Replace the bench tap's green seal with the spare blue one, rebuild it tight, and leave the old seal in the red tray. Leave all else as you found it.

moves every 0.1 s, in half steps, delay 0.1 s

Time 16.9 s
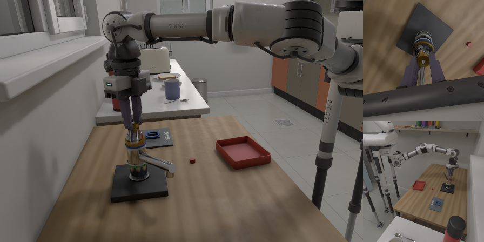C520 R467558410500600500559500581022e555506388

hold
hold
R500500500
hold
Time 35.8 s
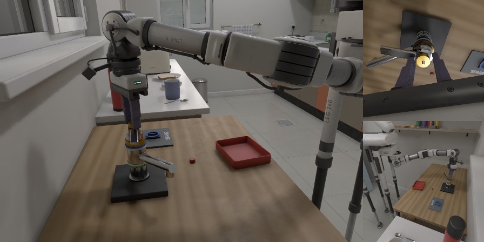C520 R467558410500600500455500589034e551520384

R500500500500592500500
R500500500500548500500
hold
hold
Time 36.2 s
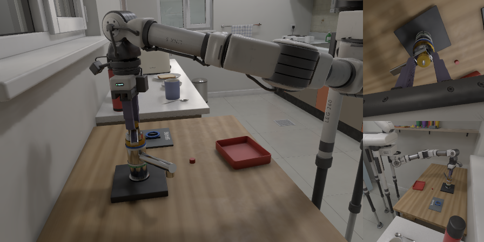C520 R467558410500600500515500599034e551521384

hold
R500500500500500500478
hold
hold
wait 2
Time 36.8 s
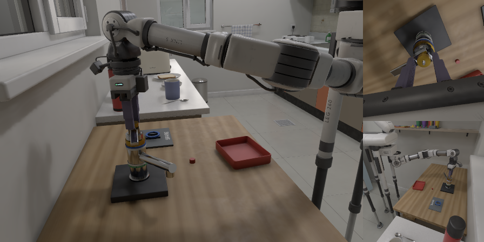C520 R467558410500600500516500599027e551521384

R500500500
R500500500500476500500
R500500500500432500500
R500500500498396499500
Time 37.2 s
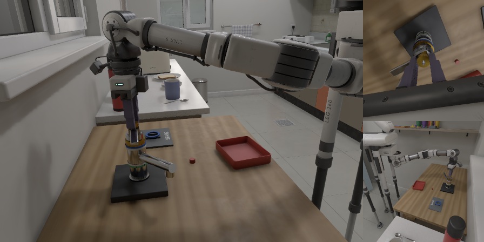C520 R467558410500600500511500599023e551521384

R500500500498384499500
R500500500500382500500
R500500500499382502500
R500500500498382499500
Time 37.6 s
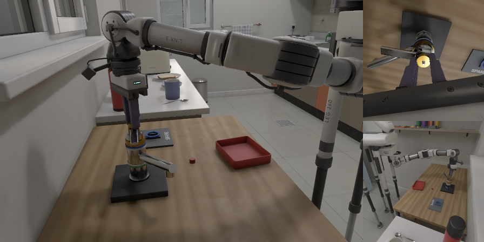C520 R467558410500600500439500579023e551520384

R499500502500382500500
R499500502500382500500
R499500502500382500500
R499500502500382500500
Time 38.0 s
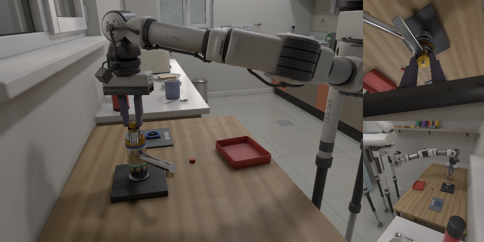C520 R467558410500600500400500508023e552519384

R499500502500382500500
R497500501498382499500
R497500501497382501500
R497500501499382502500
